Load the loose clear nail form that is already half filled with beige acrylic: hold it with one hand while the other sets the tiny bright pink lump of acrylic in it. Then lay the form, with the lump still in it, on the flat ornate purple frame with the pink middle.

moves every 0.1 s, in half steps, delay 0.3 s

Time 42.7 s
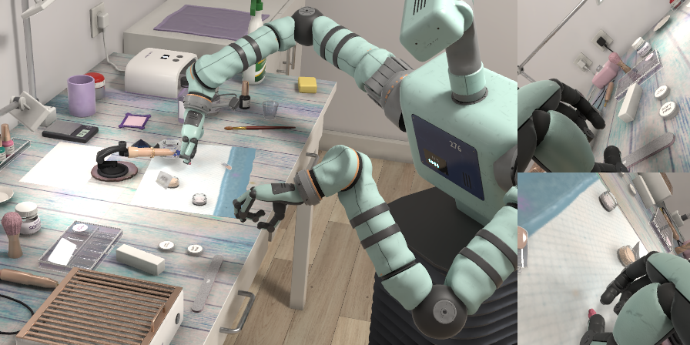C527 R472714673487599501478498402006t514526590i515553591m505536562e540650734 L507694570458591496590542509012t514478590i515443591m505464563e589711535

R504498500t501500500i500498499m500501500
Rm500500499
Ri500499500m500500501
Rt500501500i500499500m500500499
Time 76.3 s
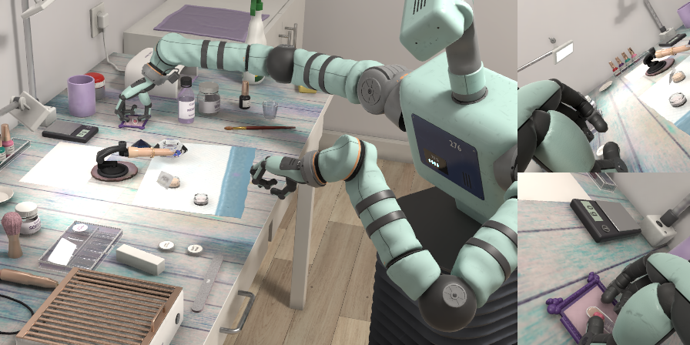C527 R434714726503598483402500482010t514523591i514556592m505536562e527670725 L514687591465588531589542481006t515474591i515447592m506464562e588697522

R525434494503502517500i500501500
R530446489503502521500e555468544 Le497500499
R534450487506502525500e558490542 Le497500499
R538448489506502529500e563508542
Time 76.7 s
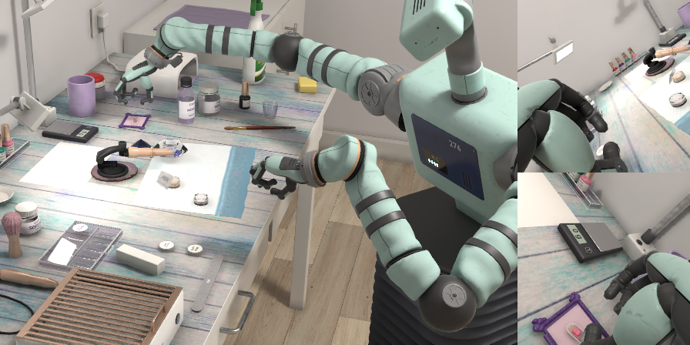C527 R436700726495599485402492483018t514518591i514561591m505536562e533661731 L514687591465588531589542481006t515474591i515447592m506464562e588697522

R539442491504502530500
R537446492503502528500
R533454492504502526500
R526462493503502521500
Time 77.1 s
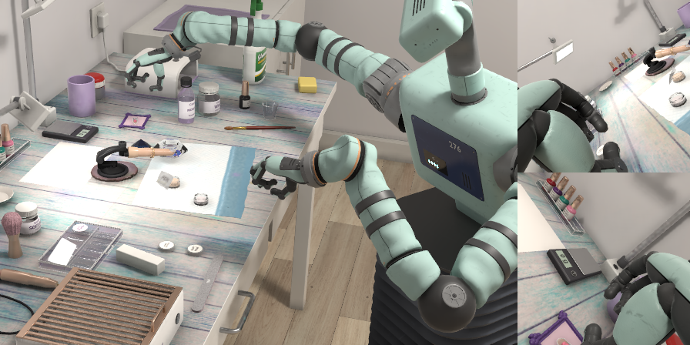C527 R441691723477597489404475484018t514518591i514561591m505536562e544661738 L514687591465588531589541481006t515474591i515447592m506464562e587697522

R519472496504500514500
R511484498501500506500
hold
hold
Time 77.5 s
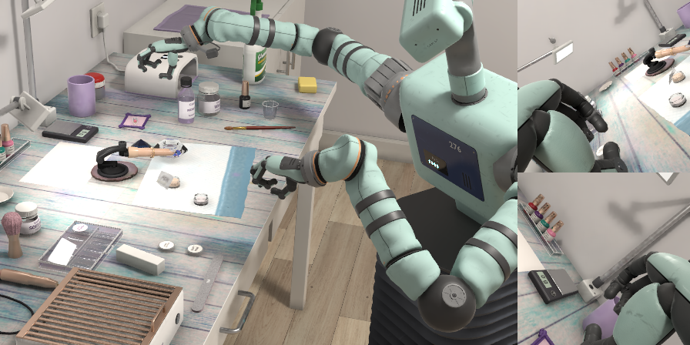C527 R447681722459591493411458484018t514518591i514561591m505536562e556666744 L514687591465588531589542481006t515474591i515447592m506464562e587697522

hold
hold
hold
R502498499
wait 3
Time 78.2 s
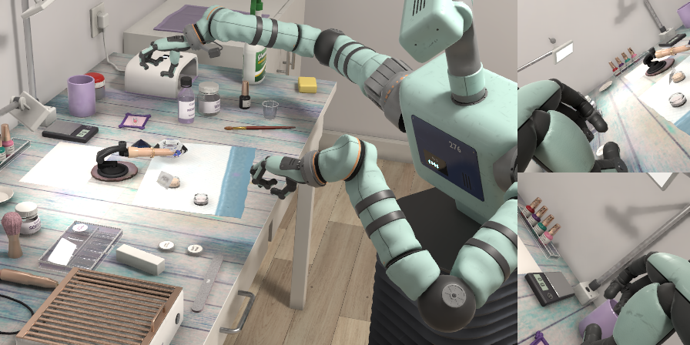C527 R447680722458591493411458484018t514518591i514561591m505536562e556666744 L514687591465588531589542481006t515474591i515447592m506464562e587697522

hold
hold
hold
hold
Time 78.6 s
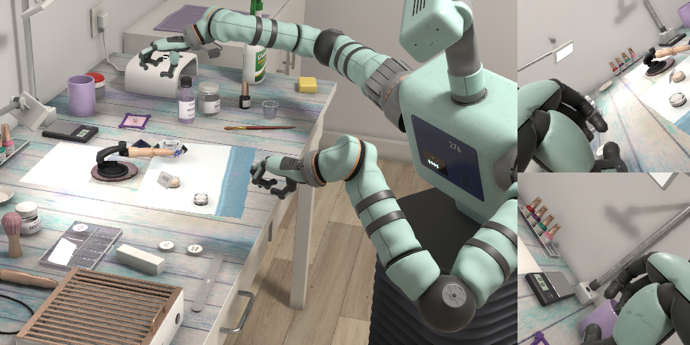C527 R447681722458591493411458484018t514518591i514561591m505536562e556666744 L514687591465588531589542481006t515474591i515447592m506464562e587697522

hold
hold
hold
hold
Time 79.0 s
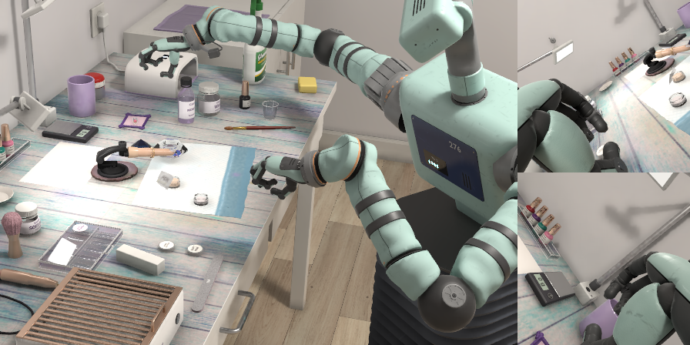C527 R447681722458591493411458484018t514518591i514561591m505536562e556666744 L514687591465588531589542481006t515474591i515447592m506464562e587697522

done
